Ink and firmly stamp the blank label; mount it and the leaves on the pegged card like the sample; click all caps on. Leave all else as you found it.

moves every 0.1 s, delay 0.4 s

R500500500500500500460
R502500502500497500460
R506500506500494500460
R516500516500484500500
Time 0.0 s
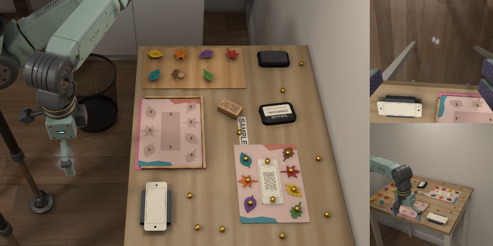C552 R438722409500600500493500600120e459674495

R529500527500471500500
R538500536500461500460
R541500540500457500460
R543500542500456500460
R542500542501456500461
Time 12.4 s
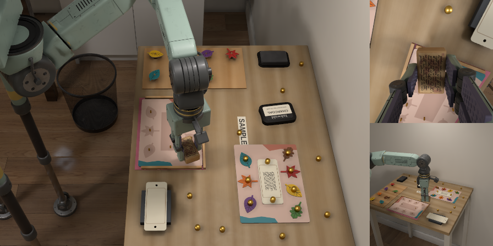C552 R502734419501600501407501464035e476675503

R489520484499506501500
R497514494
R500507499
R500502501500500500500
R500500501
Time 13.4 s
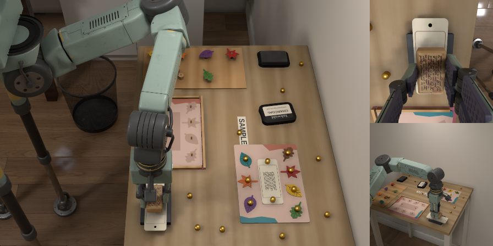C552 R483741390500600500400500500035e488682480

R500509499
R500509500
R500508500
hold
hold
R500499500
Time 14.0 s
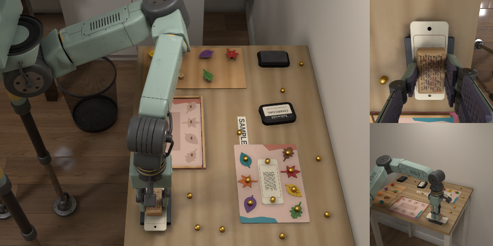C552 R482745389500600500400500500035e489684479

R500490500
R501481502500499500500
R503478506500497500500
R512486518500493500500
R521494532500488500500
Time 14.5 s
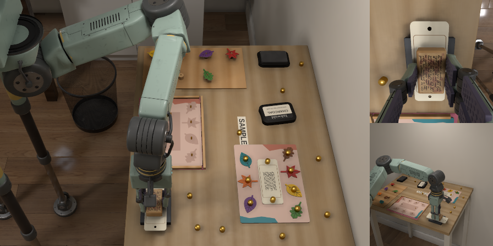C552 R482745389500600500400500500035e489684479

R529499545500483500500
R533500551500481500500
R535500553500480500500
R535500554501480500500
R534500554501480500500
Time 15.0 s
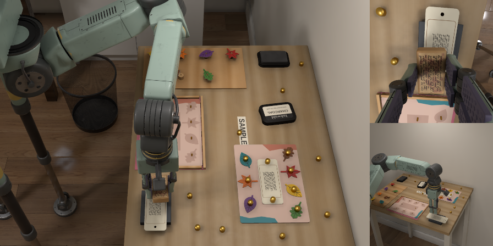C552 R487737396500600500401500490035e486680487

R535500555501479500500
R535500554500479500500
R536500554500479500500
R535500554501480499500
R533501551501481499500
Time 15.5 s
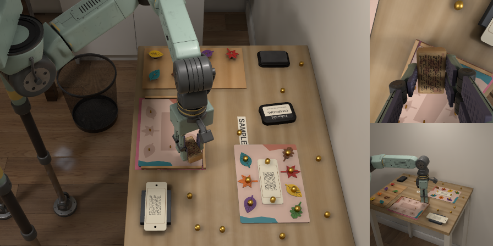C552 R503737421500600499409500459035e475682509

R529504545501483500500
R524509537500486500500
R515519522500492499500
R506526508501497499500
R501523501
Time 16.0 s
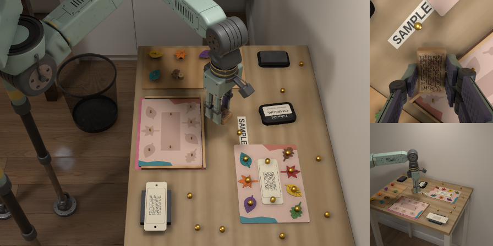C552 R524737452500600500433500426035e465683521

R500515499
R500507499
hold
hold
hold
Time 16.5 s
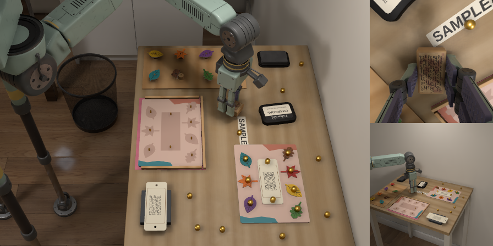C552 R530746463500600500444500417035e464688524

R500499500500500500525
hold
hold
hold
hold
hold
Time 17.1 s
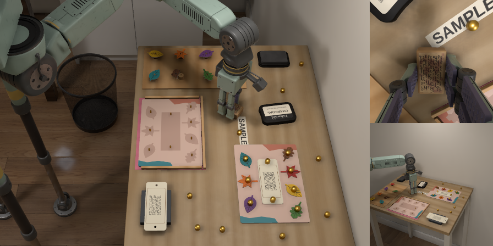C552 R531749463500600500444500417035e464688524

hold
hold
R500496500
R500488499
R496476493500502500500e500492497
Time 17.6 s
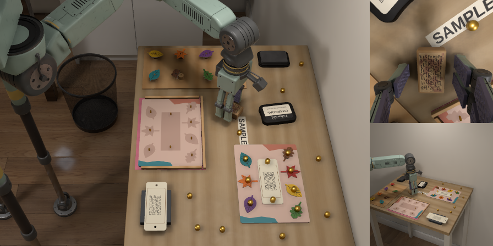C552 R531748463500600500444500417060e464688524

R490465482500506500500
R482467468501510500500
R475481455503515501500
R471494446503518501500
R469500441503519501500
R467501441502519501500
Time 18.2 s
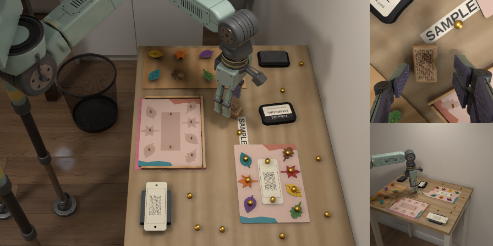C552 R529739459500600500441500419060e464685523

R468500443502518501500
R468500442502519502500
R468500441503519502500
R468500441502519502500
R468500441502519502500
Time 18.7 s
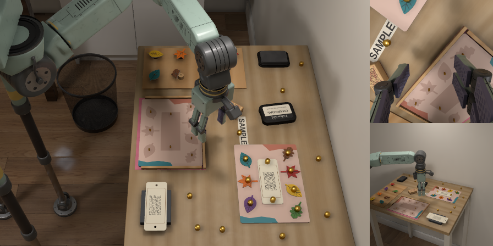C552 R514734432500600505419503441060e473679510

R469500442502519502500
R469500443502518502500
R472504448502516502500
R477513459501513502500
R485517474500509501500
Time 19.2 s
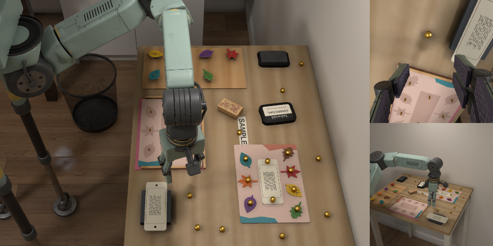C552 R496734401500599510404503473060e485676485

R494515489500504501500
R499510497
R501505500
hold
R500500500
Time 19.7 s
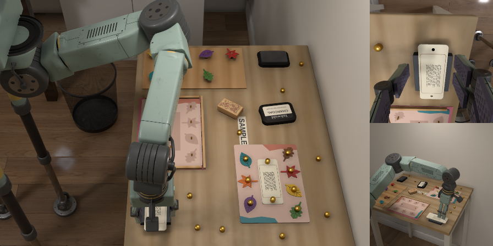C552 R483738378500599514400501499060e489678459

hold
R500504500
R500509500
R500513500
R500512500
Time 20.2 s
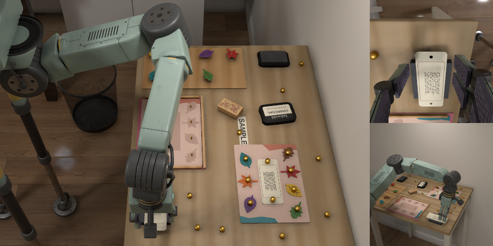C552 R483741377500599514400500500060e490680459

R500510500
R500507499
R501504499
hold
hold
